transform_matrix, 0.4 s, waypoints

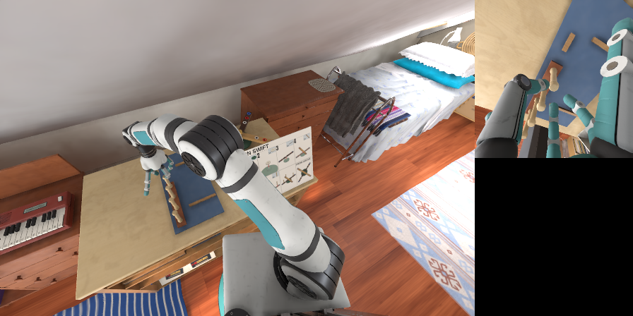R 480 494 152, 0 -1 -100, -8 -100 1, 36, tips 0 -26 146, 112 -37 129, 15 21 147, -15 21 146, -109 -35 133. Base. Camera 17 185 828, 61 -5 -79, -8 -100 0
matrix: 0.997 -0.080 0.004 0.480 -0.080 -0.997 -0.006 0.494 0.004 0.006 -1.000 0.152; gripper: 0.036; thumb: 0.000 -0.026 0.146; index: 0.112 -0.037 0.129; middle: 0.015 0.021 0.147; ring: -0.015 0.021 0.146; little: -0.109 -0.035 0.133
base: 0.000 0.000 0.000

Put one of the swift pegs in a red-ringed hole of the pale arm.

matrix: 0.997 -0.081 0.002 0.480 -0.081 -0.997 -0.003 0.494 0.002 0.003 -1.000 0.101; index: 0.112 -0.036 0.130; little: -0.112 -0.037 0.129
